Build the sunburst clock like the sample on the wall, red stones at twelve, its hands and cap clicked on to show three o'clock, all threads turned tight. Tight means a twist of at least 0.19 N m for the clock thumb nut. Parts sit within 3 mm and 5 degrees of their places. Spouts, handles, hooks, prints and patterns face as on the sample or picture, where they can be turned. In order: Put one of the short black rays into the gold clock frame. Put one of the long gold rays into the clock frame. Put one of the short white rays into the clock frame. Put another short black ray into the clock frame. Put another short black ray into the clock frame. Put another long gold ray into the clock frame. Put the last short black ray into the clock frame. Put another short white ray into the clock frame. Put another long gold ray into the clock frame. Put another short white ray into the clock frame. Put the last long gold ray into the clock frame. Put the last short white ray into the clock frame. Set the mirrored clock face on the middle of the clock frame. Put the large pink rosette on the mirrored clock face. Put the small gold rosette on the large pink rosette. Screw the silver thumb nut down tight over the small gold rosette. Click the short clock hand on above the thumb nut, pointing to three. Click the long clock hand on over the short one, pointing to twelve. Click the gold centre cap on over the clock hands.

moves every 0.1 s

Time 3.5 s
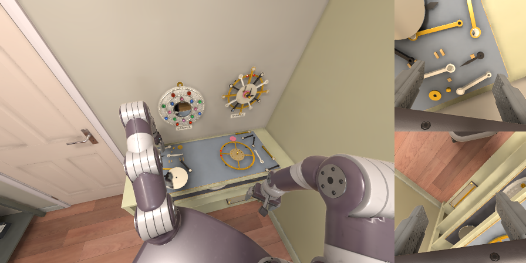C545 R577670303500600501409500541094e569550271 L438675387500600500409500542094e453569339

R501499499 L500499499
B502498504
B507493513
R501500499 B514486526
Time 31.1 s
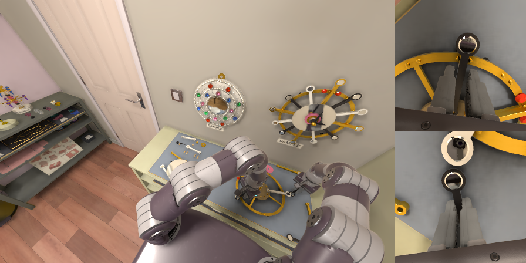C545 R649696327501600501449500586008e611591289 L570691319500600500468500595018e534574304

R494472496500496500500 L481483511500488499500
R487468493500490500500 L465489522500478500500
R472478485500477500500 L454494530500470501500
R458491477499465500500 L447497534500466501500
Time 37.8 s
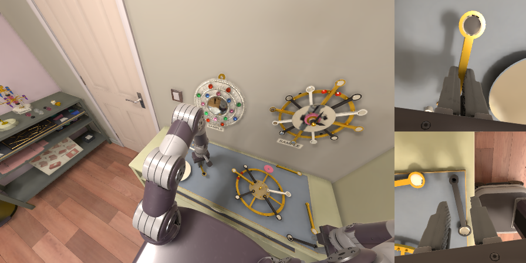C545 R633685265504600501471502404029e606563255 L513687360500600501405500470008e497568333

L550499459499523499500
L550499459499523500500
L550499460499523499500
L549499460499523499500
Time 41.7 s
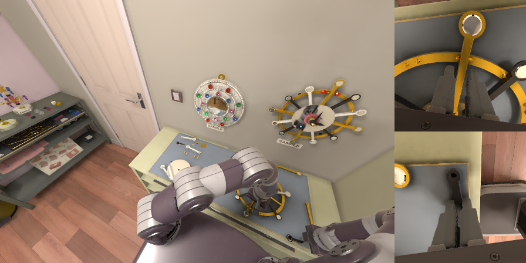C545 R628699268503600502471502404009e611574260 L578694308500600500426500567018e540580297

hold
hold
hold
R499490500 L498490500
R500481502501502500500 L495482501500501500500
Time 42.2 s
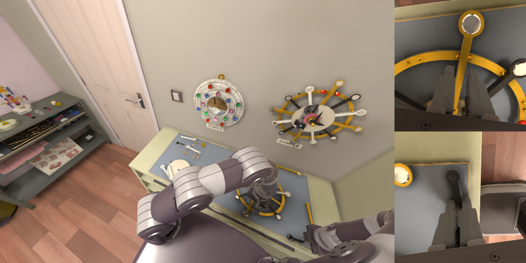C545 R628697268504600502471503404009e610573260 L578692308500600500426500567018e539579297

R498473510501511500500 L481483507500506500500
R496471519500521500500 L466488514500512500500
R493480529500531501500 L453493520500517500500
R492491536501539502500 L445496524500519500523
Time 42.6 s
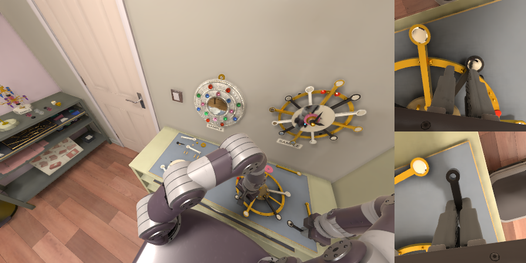C545 R627687278504600501439503421009e604565263 L563688315501600500440500580018e532571301

R492497540501543502500 L441498525500521500500
R492499540501544502500 L441499525500521501500
R492499540501544501500 L440499525500521501500
R492499539501544501500 L440498525501521501500
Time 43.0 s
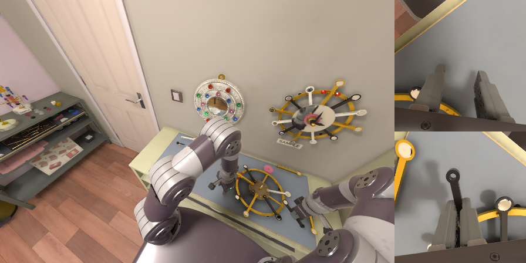C545 R624687295502600500403502475009e600566273 L537687326501600500468501595041e519565311

R492498540501544501500 L440498525501521501500
R492499540501544501500 L441499525501522501500
R492499540501543501500 L441499526500522501500
R492499540500543501500 L440498526500521501500
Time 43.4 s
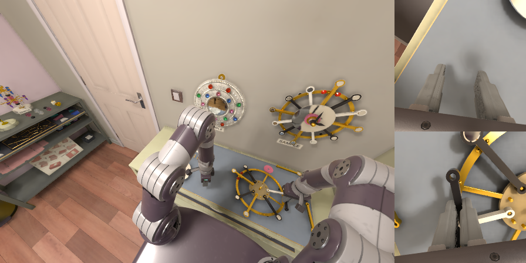C545 R621687312501600500408501539009e597569282 L513687338501600499500501600041e504562321

R492499540500544501500 L440498525501521501500
R492499539500544501500 L440499525501521501500
R492499535500540501500 L440499525500521501500
R493499531500535501500 L440499526500521501500
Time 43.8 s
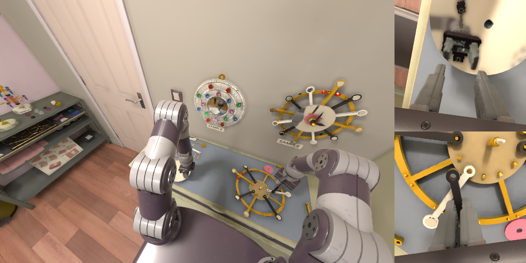C545 R618686328499600499447500585009e595574291 L487686349501600499531500595041e485562329

R495499523501526500500 L441498526501521501500
R497499516501518500500 L440498526501521501500
R499500507500509500500 L440498525501521502500
R500499502500503500500 L442498525501521502500
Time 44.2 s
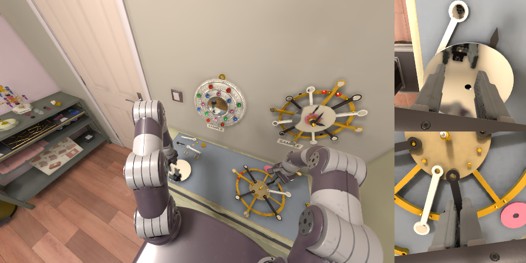C545 R617686334499600499468500595009e594577294 L462686360501600500559500581041e467564333

L446499523501520501500
L453499520500517501500
L464499516500513501500
L475499511501509501500
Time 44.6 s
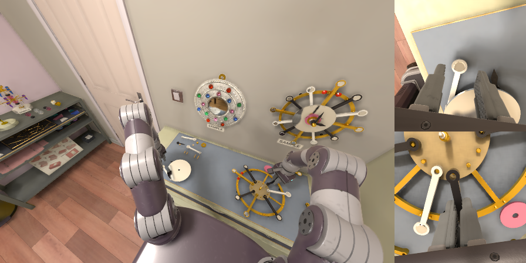C545 R617686335499600500468500595009e594577294 L445686368501600500576499565041e455568335

L487498505
hold
L500499499500500501500
hold
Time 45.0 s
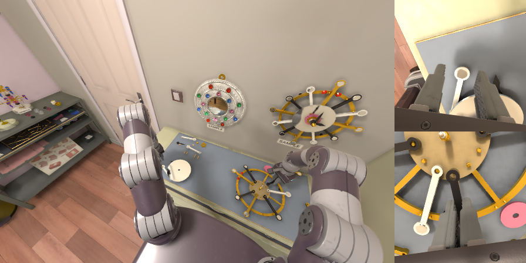C545 R617686335499600500468500595009e594577294 L442685369500600500577500564041e454568335

hold
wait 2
R501500498 L501499499
R502500498 L502499499
hold
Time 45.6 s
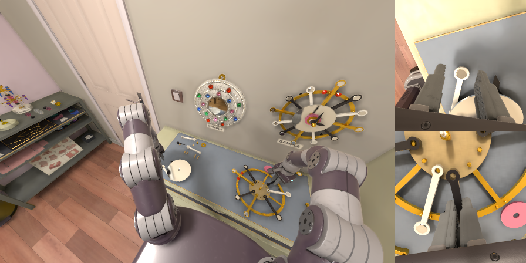C545 R617687334499600500468500595009e594577294 L443685369500600500577500564041e454568335

hold
hold
R500504499 L504504496
R501509499500501500500 L507510493
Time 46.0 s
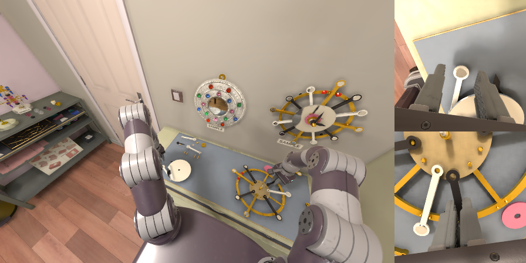C545 R617688334498600499468500595009e594578294 L444687368500600500577500564041e454569335

R501511499 L510515492
R501510499 L510517493
R500509498 L507518494
R500507499 L503517497
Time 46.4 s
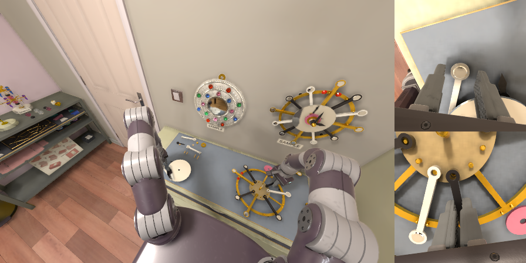C545 R617693334498600499469500595009e595581296 L447695366500600500577500564041e455573338

R500505499 L501514498
R500504499 L500511499
R500503499
hold
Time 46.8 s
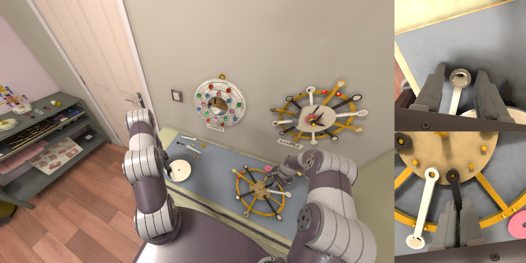C545 R618694334499600499469500595009e595583296 L447699366500600500577500564041e455577340

L500499499
hold
R500499499500500500510 L500499499501500500460
L501499499501500500460
L501499499500500500470
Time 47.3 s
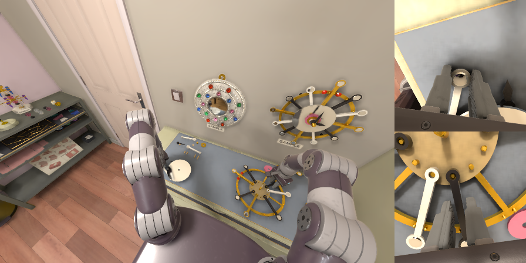C545 R617694334499600499469500595019e595583296 L447699366500600501577500564026e455577340

L500499499
hold
hold
hold
R501491499 L500495499
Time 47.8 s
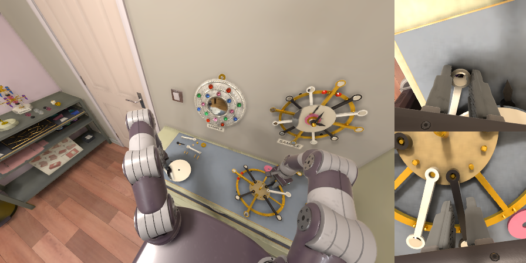C545 R617694334499600499469500595019e595583296 L447699366500600500577500564026e455577340

R503483502501502500500 L500492499
R513482513503511498500 L498493497
R524485526505522497500 L495496494
R534490538507531496500 L492499492
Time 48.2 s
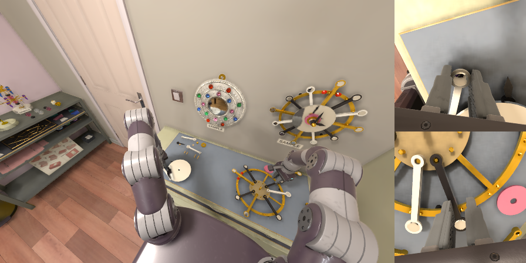C545 R623688340501600503485497599019e596581296 L446697365500600501577500564026e454575339

R540493545509535496503 L490500491
R539495543510534497500 L491499492
R534495538509530497500 L493497493
R525496529507520498500 L496490495
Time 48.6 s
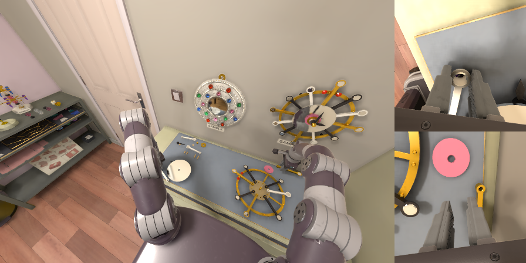C545 R639685358509599513533485593022e601593300 L442697362500600500577500564026e451575337

R516498520505511499500 L501482497
R508499510503505499500 L510474496500499500500
L521471495500497500500
L540480490499493500500
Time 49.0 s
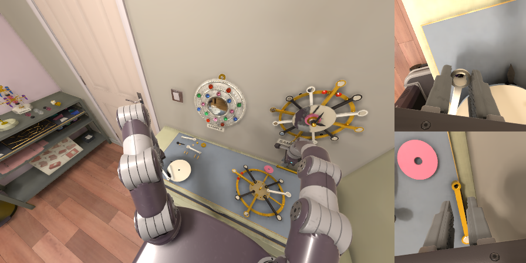C545 R643685364512598516543481588022e602599302 L446687360499600501576500565026e455566332

R500499499 L556492487499491500500
L563498485500490499500
L564499484500490499500
L564499484500489499500
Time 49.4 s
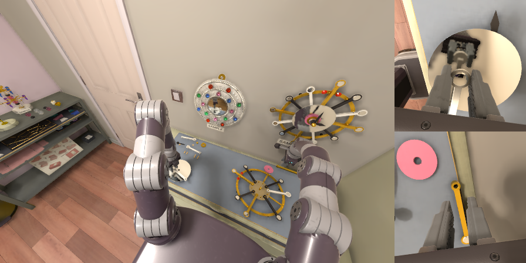C545 R643685364512598516543480588022e602598302 L475685354498600500564501577026e477562330

L564499484500489498500
L564499485500490498500
R500499499 L564499484500490499500
L565499484499489499500
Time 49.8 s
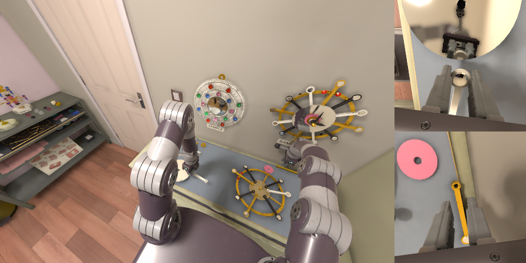C545 R643685364512598516543480588022e602599302 L499685348499600501553500585026e492561326

L565499484499489498500
L564500484500489498500
L564500485500490499500
L564500484499490499500
